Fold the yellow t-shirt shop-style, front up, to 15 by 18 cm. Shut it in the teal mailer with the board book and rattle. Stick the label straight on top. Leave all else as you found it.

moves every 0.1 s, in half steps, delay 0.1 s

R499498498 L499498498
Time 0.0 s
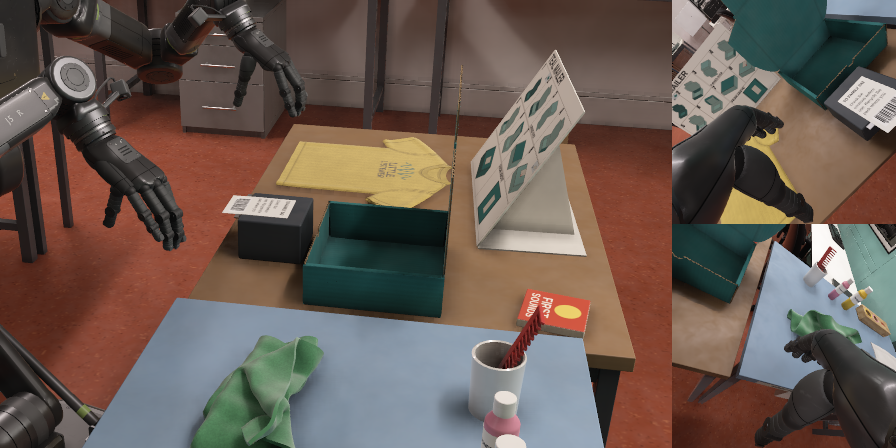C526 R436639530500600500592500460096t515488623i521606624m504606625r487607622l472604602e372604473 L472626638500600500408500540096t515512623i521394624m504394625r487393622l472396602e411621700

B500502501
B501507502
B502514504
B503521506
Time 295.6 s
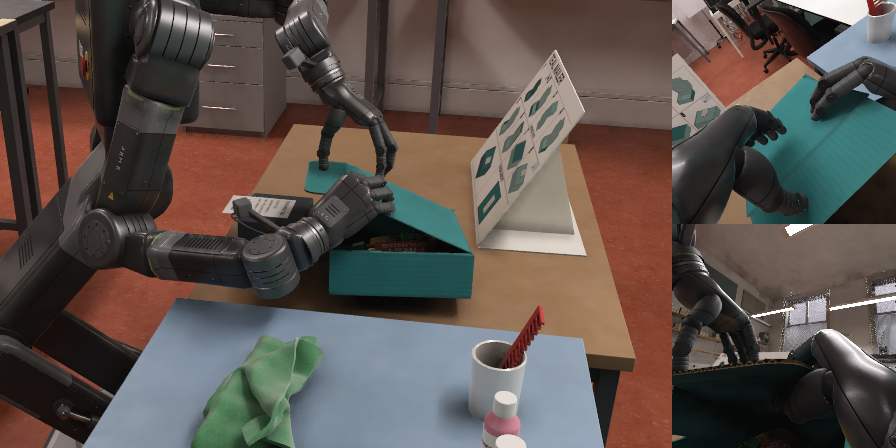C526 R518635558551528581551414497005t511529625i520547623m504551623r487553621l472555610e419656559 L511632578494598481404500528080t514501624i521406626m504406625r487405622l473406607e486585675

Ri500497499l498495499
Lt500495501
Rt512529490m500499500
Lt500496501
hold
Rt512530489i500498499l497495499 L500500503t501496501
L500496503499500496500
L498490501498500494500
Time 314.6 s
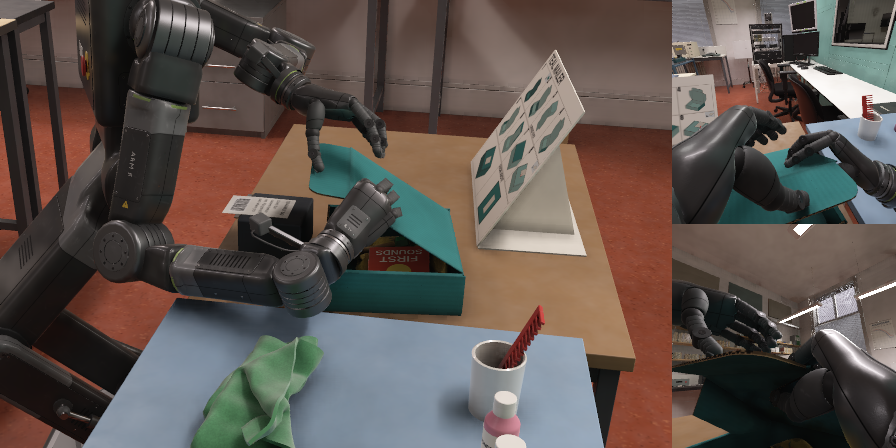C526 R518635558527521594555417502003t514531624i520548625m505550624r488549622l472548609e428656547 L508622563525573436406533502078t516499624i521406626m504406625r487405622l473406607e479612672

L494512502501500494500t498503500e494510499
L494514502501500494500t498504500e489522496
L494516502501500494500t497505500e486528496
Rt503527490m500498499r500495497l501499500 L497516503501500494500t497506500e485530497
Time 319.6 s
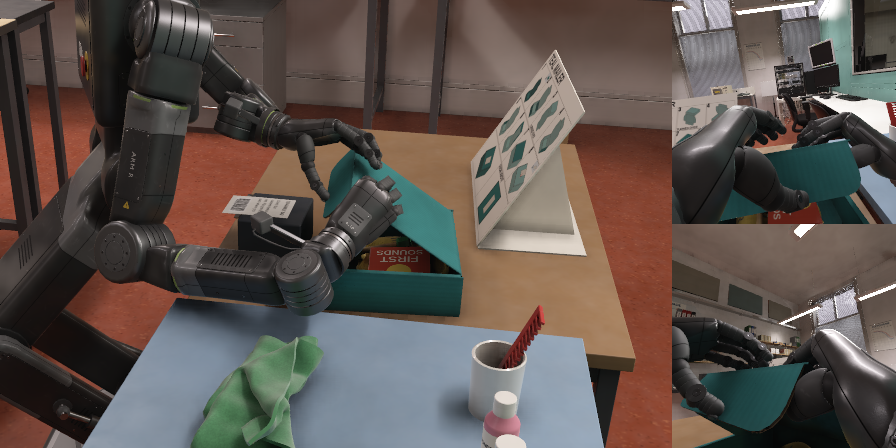C526 R519634558527520594555416502003t515533624i521550625m504551624r487549621l472548609e428656547 L509632566551564442419557491078t515499624i521406626m504406625r487405622l473406607e461638668

L509484505498504501500t499485501
L509486505500502500500t499485501
Rt501522492i498478489m501495498l501499499 L511486504500500500500
L511486504498500501500
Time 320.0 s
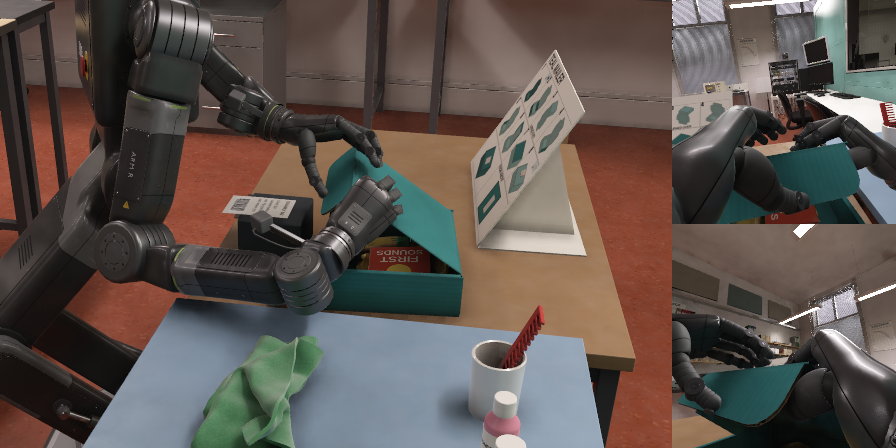C526 R519634558528520594555416502003t515533624i520550626m504551624r487549621l472548609e428656547 L509630565547565440417555494080t515501624i521406626m504406625r487405622l473406607e462637669

L512488506t499483501
L512488506500500500500t499482501
Lt499481501
Lt499479501
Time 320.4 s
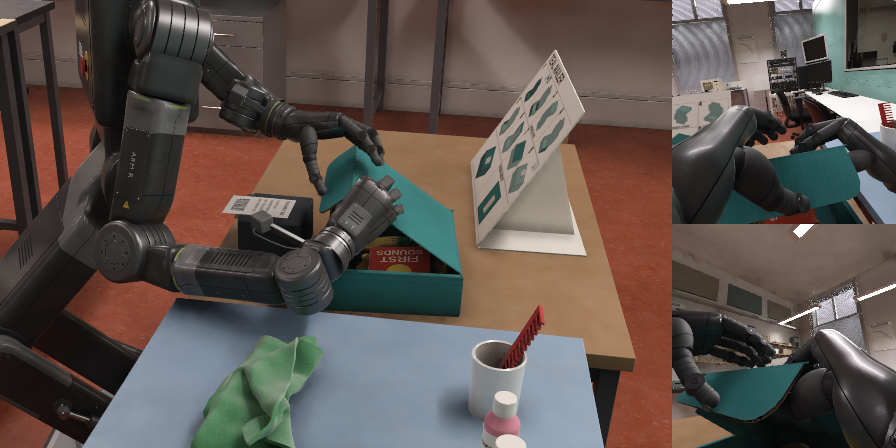C526 R519634558528520594555416502003t515533624i521550626m504551624r487549621l472548609e428656547 L509629565545566440416553494083t515504624i521406626m504406625r487405622l473406607e462636668

hold
Lt500478501
Lt500477501
hold
Lt500476501
L508494507499500498500t500475501
L507494505
L507496505t500475500
Rt500522492i498477488m500495497l500499500 L505496506500500500500t500475500
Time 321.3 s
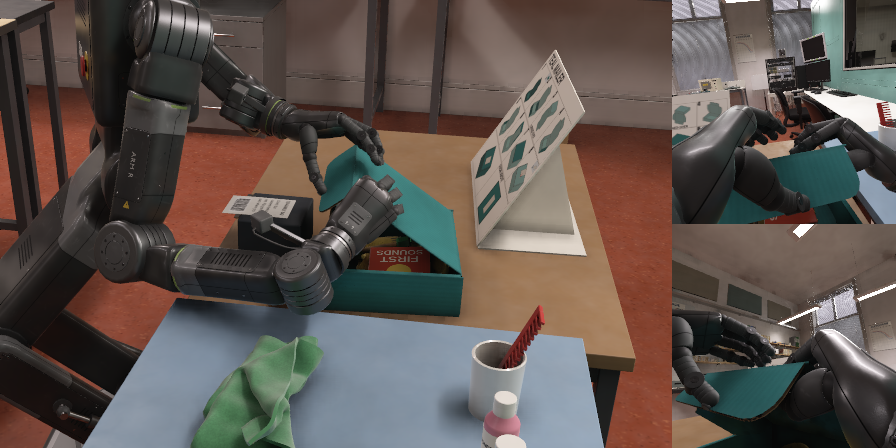C526 R519634558528520594555416502003t515533624i521551626m504551624r487549621l472548609e428656547 L509629565545566439415553495082t515503624i521406626m504406625r487405622l473406607e462636669

L504496505498500501500
L505496503
L505496503497500500500
L507496505
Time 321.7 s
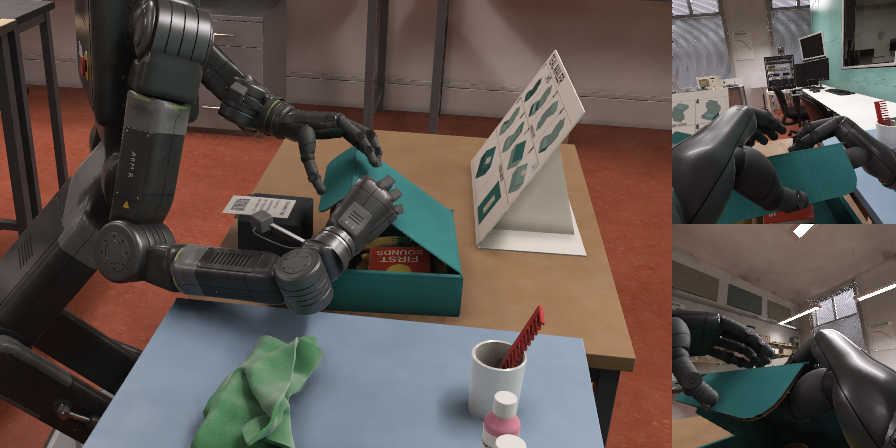C526 R519634558528520594555416502003t515533624i520550625m504551624r487549621l472548609e428656547 L508629565543566439415552495078t514499624i521406626m504406625r487405622l473406607e462637669

L507496505500500500500t502479500
L507496505500500500500t502480500
L507496505t502481500
Lt502482500
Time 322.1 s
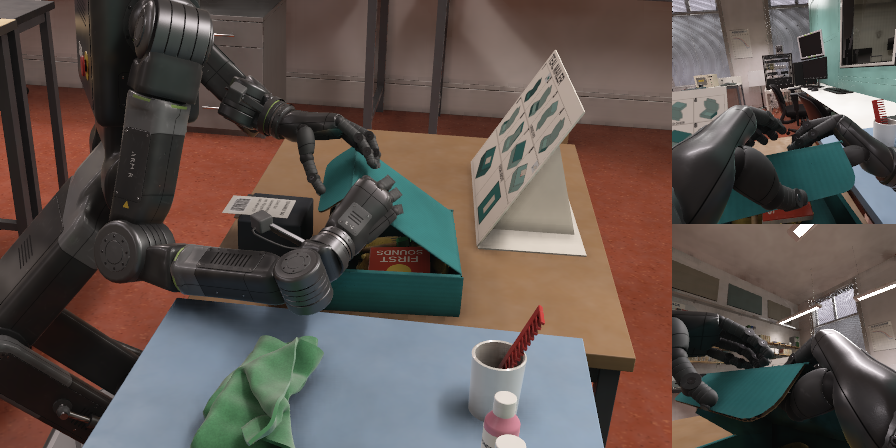C526 R519634558528520594555416502003t515533624i520550625m504551624r487549621l472548609e428656547 L507630565542567438414551496076t514497625i521406626m504406625r487405622l473406607e462637669

Lt502483500
Lt501484500
Lt501485500
Lt501486500
Lt501487500
L505496503
Lt501488500
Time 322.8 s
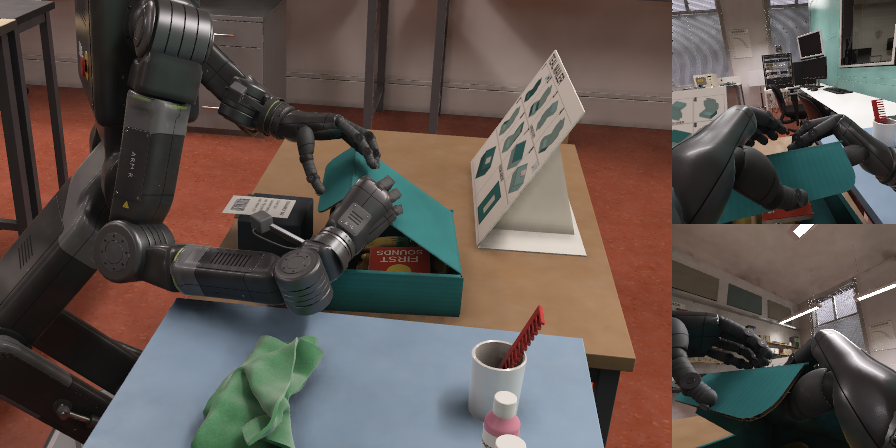C526 R519634558528520594555416502003t515533624i520550625m504550624r487549621l472548609e428656547 L507630565542567438414551496076t515497625i521406626m504406625r487405622l473406607e462637669

L503498503t501488500
L503500503t501489500
L501500504t501490500
L501500504t501491501
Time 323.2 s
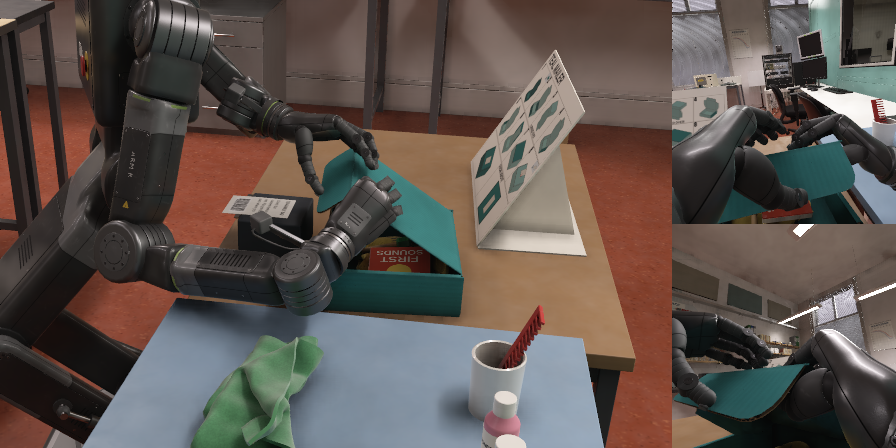C526 R518634558528520594555417502003t514532624i520549625m504550624r487549621l472548609e428656547 L507630565542566438414551496075t515496625i521406626m504406625r487405622l473406607e462637669

L501500504t501493501
L501502504
Lt500495500
L503500503t500497500
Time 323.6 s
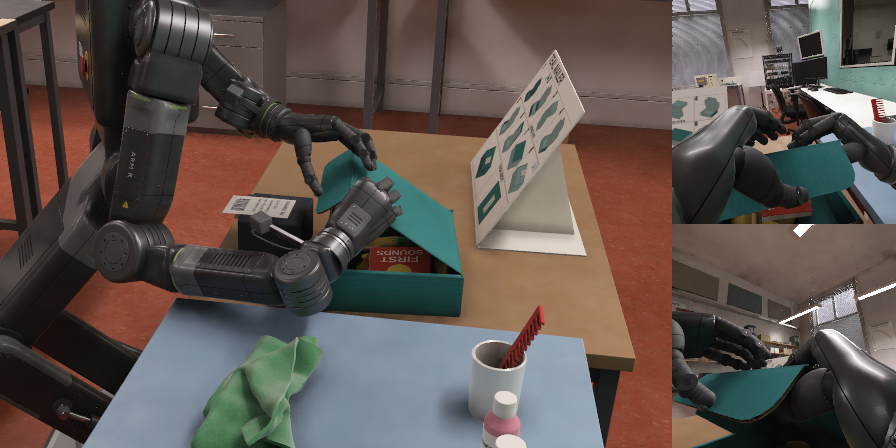C526 R518635558527520594555417502003t514532624i520549625m504550624r487549621l472548609e428656548 L506631565542566438414551496074t516495625i521406626m504406625r487405622l473406607e461638669

Lt500498500
Lt499499500
L503498503t499500500
Lt499501500
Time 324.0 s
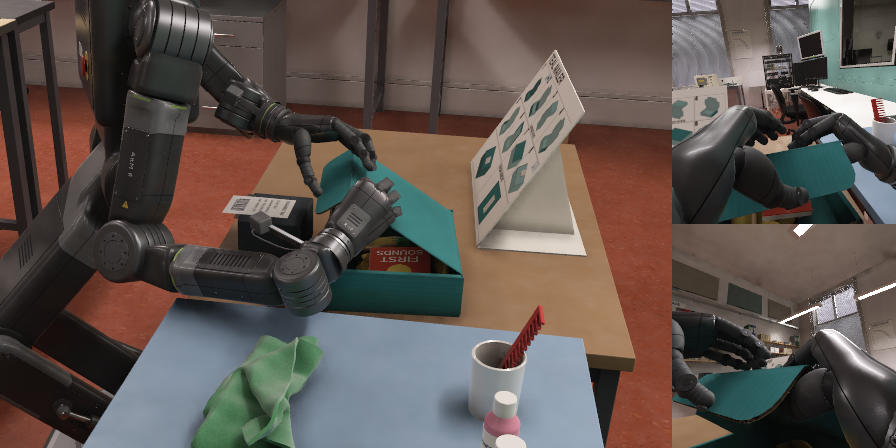C526 R518635558527521594555417502003t514532624i520549625m504550623r487549621l472548609e428656548 L506631565542566438414551496075t516496625i521406626m504406625r487405622l473406607e461638669

hold
Lt499501499
Rr501496499 Lt498501499
Lt498501499
